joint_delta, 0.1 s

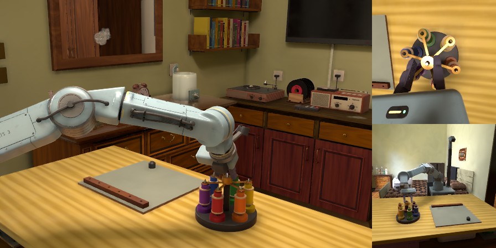R joints 23 65 -34 44 44 72 90, 750 -368 129, 56 10 -82, 21 -98 2, 37. Torso joints 528. Base. Camera -83 -967 527, 71 66 -25, 68 -73 1

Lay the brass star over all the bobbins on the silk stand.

R489481490490480524521504 B500500500
